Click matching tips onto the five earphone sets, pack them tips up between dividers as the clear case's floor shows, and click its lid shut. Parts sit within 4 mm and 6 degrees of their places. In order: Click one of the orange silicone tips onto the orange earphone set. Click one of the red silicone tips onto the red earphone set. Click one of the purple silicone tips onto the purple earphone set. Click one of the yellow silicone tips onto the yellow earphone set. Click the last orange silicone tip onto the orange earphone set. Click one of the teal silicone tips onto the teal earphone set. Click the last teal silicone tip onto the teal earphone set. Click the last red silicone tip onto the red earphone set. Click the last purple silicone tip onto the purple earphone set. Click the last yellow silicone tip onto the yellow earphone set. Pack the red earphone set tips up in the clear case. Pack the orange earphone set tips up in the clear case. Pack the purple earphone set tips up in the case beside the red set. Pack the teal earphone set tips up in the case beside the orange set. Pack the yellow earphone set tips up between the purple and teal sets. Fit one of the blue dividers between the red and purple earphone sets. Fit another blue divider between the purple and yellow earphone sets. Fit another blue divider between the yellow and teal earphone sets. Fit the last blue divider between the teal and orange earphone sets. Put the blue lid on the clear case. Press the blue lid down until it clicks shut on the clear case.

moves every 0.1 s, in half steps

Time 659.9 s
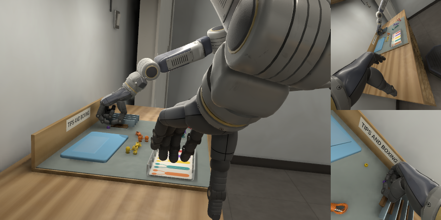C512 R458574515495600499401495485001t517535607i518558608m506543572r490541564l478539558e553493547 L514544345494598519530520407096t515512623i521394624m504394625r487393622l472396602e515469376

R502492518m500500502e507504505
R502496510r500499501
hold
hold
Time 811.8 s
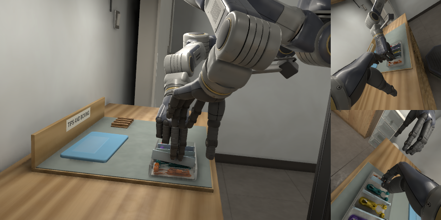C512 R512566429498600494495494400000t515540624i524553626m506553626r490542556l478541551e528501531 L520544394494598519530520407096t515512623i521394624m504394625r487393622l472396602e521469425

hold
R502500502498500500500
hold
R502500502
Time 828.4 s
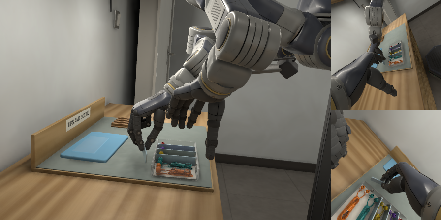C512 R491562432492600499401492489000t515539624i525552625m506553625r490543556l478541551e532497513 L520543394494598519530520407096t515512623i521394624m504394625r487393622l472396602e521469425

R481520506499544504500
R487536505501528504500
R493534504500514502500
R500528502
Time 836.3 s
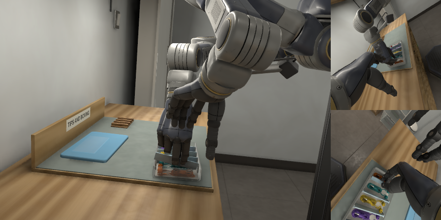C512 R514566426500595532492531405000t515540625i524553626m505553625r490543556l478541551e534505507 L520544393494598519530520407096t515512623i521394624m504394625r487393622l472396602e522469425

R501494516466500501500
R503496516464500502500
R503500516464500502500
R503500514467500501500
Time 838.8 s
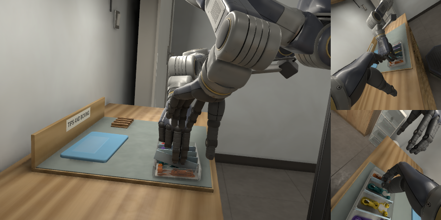C512 R514567428498600498492498400000t515540625i524553626m506553626r490543556l478541551e531515531 L520544394494598519530520407096t515512623i521394624m504394625r487393622l472396602e521469425

R502490502
R500482502
R500476502
R503476503
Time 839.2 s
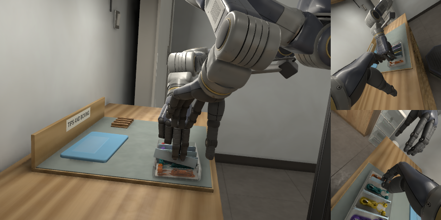C512 R514565428498600498492498400000t515540625i524553626m506554626r490543556l478541551e530514531 L519544393494598519530520407096t515512623i521394624m504394625r487393622l472396602e521469425

R502476502498500498500
R502480502
R500488502
hold
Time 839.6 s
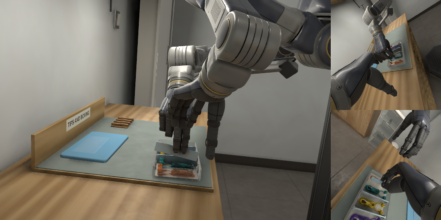C512 R514561428499600497492497400000t515540625i524553626m506554626r490543556l478541551e530513532 L520544394494598519530520407096t515512623i521394624m504394625r487393622l472396602e521469425

hold
hold
R500480502500504502500
R493464504500510500500
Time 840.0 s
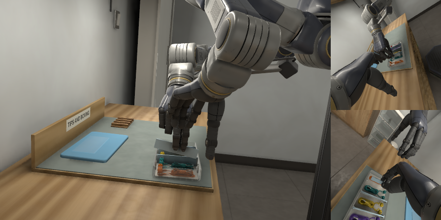C512 R513558428498600497490497401000t515540625i524553626m506554626r490543556l478541551e530512532 L520544394494598519530520407096t515512623i521394624m504394625r487393622l472396602e521469425

R473466508500526500500e495472503
R455478510500544500500e495470505
R445490512500554498500e496474501
R441498513500558498500e497478497
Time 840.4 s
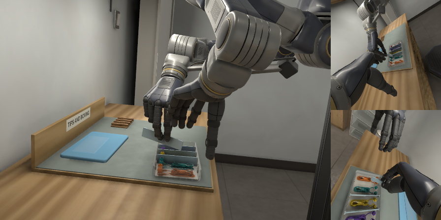C512 R503554431499600498457498410000t515540625i524553626m506554626r490543556l478541551e529506533 L520544394494598519530520407096t515512623i521394624m504394625r487393622l472396602e521469425

R441498513500560500500
R443502511500558500500
R449520509498552500500
R459540509498544500500
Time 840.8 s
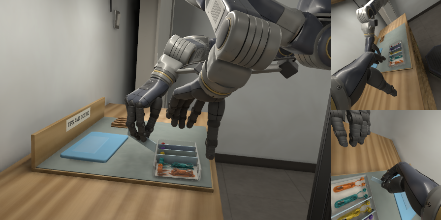C512 R490558433498600498424497435000t515540625i524553626m506554626r490543556l478541551e529504529 L520544393494598519530520407096t515512623i521394624m504394625r487393622l472396602e521469425

R477556507500526500500e506522480
R493560504e506524489
R501548504t501517493m500491496e503518495
R504530501e503518497
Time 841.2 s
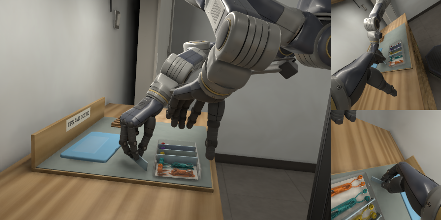C512 R488569433498600498420498440000t515540624i524553626m506554626r490543556l478541551e530508526 L520544394494598519530520407096t515512623i521394624m504394625r487393622l472396602e521469425

R504512501e502508498
Re500500498
hold
hold
hold
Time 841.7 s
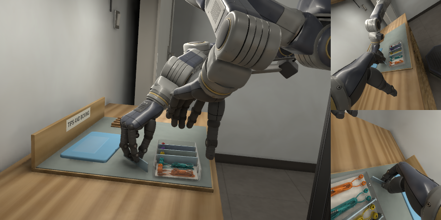C512 R488570433498600498420497440000t515540624i524553626m506554626r490543556l478541551e530509526 L520544394494598519530520407096t515512623i521394624m504394625r487393622l472396602e521469425

R502502502
hold
R502502502
R502502502
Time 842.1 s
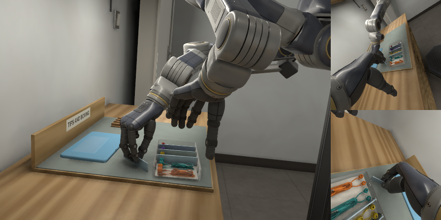C512 R488570433498600498420497440000t514540624i524552626m506554626r490543556l478541551e530509526 L520544394494598519530520407096t515512623i521394624m504394625r487393622l472396602e521469425

R502502502
R502502502t502517493m499490494
R502502502
R502502502
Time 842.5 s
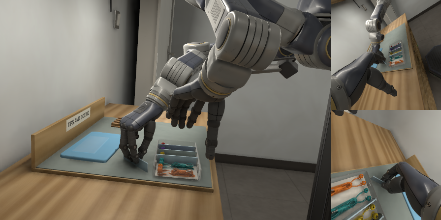C512 R488571433498600498420497440000t514540624i524552626m506553626r490543556l478541551e530509526 L520544394494598519530520407096t515512623i521394624m504394625r487393622l472396602e521469425

R502502502
hold
R502504502
hold
hold
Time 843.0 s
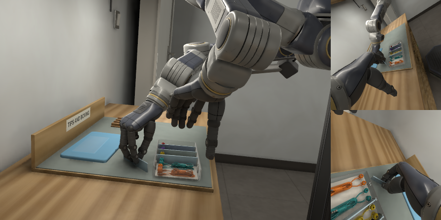C512 R488571433498600498420497440000t514540624i524552626m506553626r490543556l478541551e530510526 L520544394494598519530520407096t515512623i521394624m504394625r487393622l472396602e521469425

hold
hold
R504492501
R504478501
R502468500
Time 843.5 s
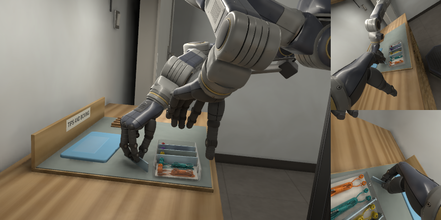C512 R489569433498600498420498440000t514540624i524552626m506553626r490543556l478541551e530509526 L519544393494598519530520407096t515512623i521394624m504394625r487393622l472396602e521469425

R500464502
R500470502
R502478502
R502488502
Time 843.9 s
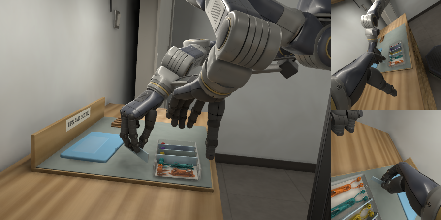C512 R488563433498600498420497440000t514540624i524552626m506553626r490543556l478541551e529506527 L520544394494598519530520407096t515512623i521394624m504394625r487393622l472396602e521469425

hold
hold
hold
R500510502499502504500
R498522502495502507500e501508504
